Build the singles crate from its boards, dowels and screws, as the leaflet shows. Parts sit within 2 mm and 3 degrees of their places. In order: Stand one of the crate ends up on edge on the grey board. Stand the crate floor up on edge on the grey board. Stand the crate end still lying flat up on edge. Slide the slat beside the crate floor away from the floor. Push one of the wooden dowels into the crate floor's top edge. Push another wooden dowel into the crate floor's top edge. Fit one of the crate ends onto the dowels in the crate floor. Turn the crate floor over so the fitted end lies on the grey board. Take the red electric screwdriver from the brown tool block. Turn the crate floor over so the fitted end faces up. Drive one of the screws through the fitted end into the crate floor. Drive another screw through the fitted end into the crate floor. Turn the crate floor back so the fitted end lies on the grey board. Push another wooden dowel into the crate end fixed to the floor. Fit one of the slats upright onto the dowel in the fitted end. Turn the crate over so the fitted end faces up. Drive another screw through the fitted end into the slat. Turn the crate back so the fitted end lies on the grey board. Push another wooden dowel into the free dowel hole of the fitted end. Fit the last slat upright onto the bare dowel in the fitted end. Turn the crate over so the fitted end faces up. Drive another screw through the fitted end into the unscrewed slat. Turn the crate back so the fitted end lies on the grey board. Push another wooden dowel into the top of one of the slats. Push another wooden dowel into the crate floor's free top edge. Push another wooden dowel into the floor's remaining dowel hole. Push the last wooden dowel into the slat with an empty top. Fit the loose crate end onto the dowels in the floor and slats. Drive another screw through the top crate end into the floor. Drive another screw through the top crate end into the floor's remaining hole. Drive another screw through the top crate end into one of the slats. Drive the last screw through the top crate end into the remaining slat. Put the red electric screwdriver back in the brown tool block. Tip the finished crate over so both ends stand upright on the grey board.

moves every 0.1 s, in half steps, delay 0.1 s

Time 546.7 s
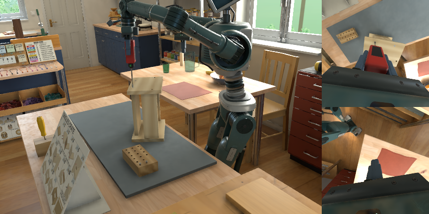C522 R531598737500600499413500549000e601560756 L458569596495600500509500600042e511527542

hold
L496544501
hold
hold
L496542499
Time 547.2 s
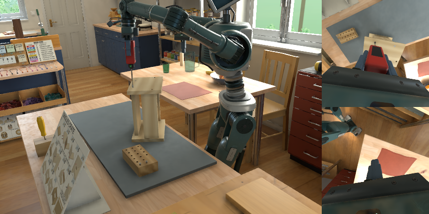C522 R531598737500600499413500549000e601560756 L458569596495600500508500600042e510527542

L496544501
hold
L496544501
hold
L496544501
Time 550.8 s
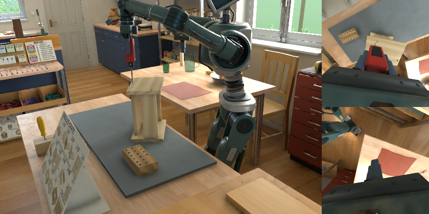C522 R531598737500600499413500549000e601560757 L458565591497600501512500599042e513527538

L517512399500502498500
L519528399
L520542403498502500500
L518554409e544532434
L519564413500502498500
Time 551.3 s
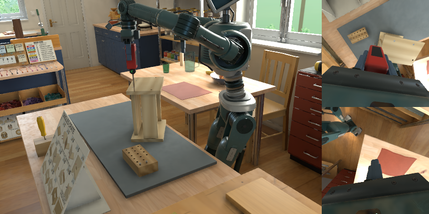C522 R531598737500600499413501549000e601560756 L462570567497600500513500599042e521533522

L519568417
L520572421
L518574423500502500500
L518574425
L518576425
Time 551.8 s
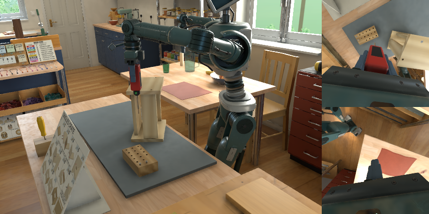C522 R531598737500600499413500549000e601560757 L466589545498600500514500599042e532544507

L518576425500500498500
L516574423
L516574423500502500500e536528479
L516572423500502500500
L513566432
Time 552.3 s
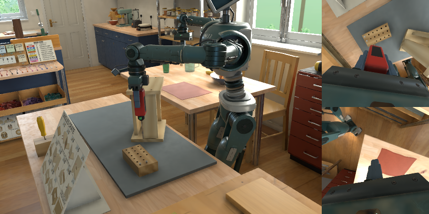C522 R531598737500600499413500549000e601560757 L471610525498600500515500599042e543555499

L513562444
L508548465500500500500
L504532483
L499514496
hold
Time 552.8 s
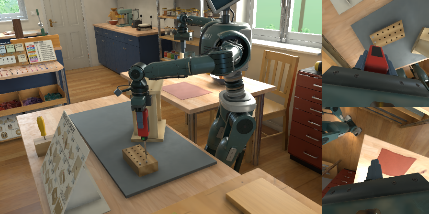C522 R531598737500600499413500549000e601561757 L473624512498600501516500599042e547560497

hold
hold
L500500502
L501502504
L501506504
L500506502
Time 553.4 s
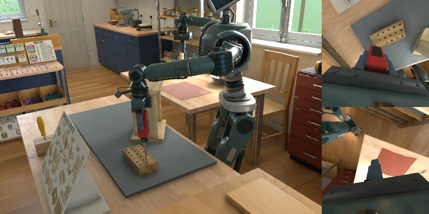C522 R531598737500600499413500549000e601561757 L473626513498600501516500599042e547560497

L500506502
L500506500
L500506500
L500506500
L500508500
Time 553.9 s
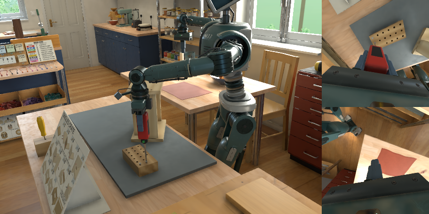C522 R531598737500600499413500549000e601561757 L473627513498600501516500599042e547560497

hold
hold
hold
L502502500
hold
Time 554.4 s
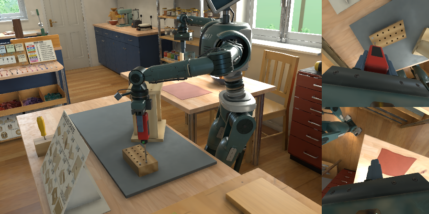C522 R531598737500600499413500549000e601561757 L473628513498600501516500599042e546560497

hold
hold
hold
hold
hold
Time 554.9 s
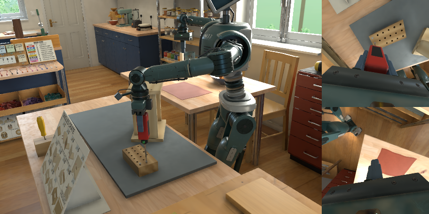C522 R531598737500600499413500549000e601561757 L473628513498600501516500599042e547560497

hold
L500500500
hold
hold
hold
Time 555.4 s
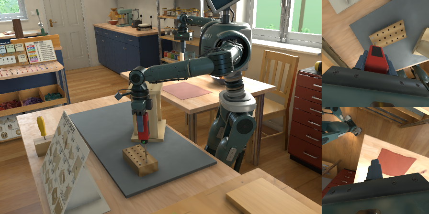C522 R531598737500600499413500549000e601561757 L473628513498600501516500599042e547560497

hold
hold
hold
L500496500
L500494500
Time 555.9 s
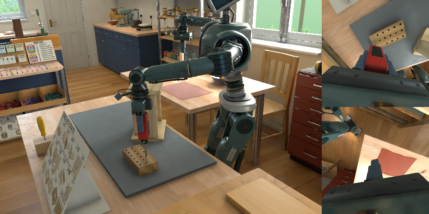C522 R531598737500600499413500549000e601561757 L473628513499600501516500599042e547560497

L498488500
L500482500
L500478500
L500474500
L500468500
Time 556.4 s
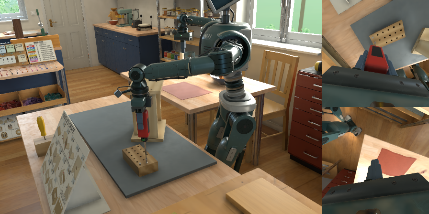C522 R531598737500600499413500549000e601561757 L473625513499600501516500599042e547560497

L500462502
L500458502
L500456502
L501454506
L502458514
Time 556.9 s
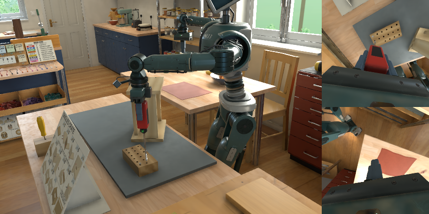C522 R531598737500600499413500549000e601561757 L473614513498600501516500599042e548559497

L503464522
L503474524
L502486514
L501494506
hold
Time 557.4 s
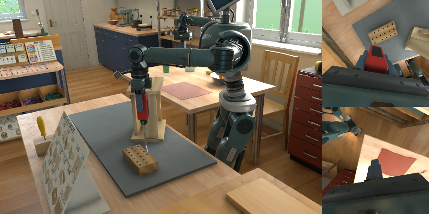C522 R531598737500600499413500549000e601561757 L474608517498600500516500599042e547557497

hold
L510488513
L519480526
L529470541
L537462554500498500500e510488499
L541454565
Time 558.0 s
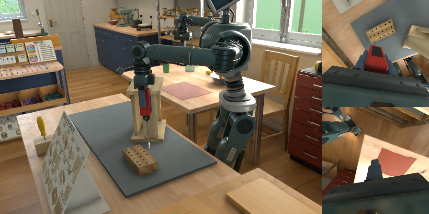C522 R531598737500600499413500549000e601561757 L477605522498600500516500599042e549557496

L546448573
L545444579
L543440579502498500500
L539440582
L535440584
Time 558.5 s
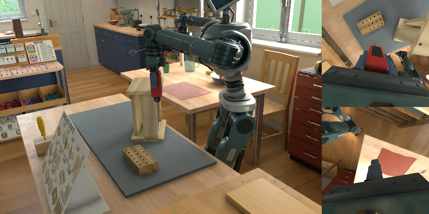C522 R531598737500600499413501549000e601560757 L489591541498600501514500599042e549552497

L531440585e471448524
L529440585500498500500
L525440587
L520440590
L514440591
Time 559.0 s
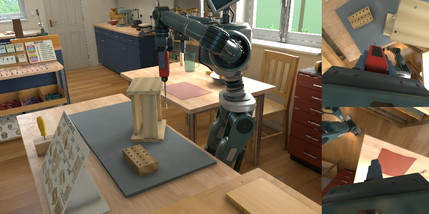C522 R531598737500600499413500549000e601560757 L497576563498600500513500599042e541540504

L512442593
L508446594500498500500e464436565
L502450595e467436573
L495454598e466444577
L491458598502500502500e466452581
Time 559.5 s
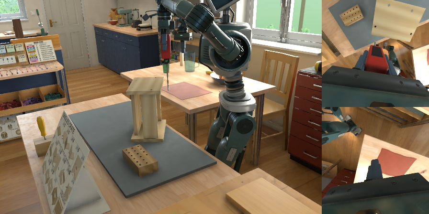C522 R531598737500600499413500549000e601560757 L500562588498600500512500599042e530523520

L485464599e467460585
L478468598e467466591
L470478597500498500500e468474595
L466486595e470484595
L463498589e473494590
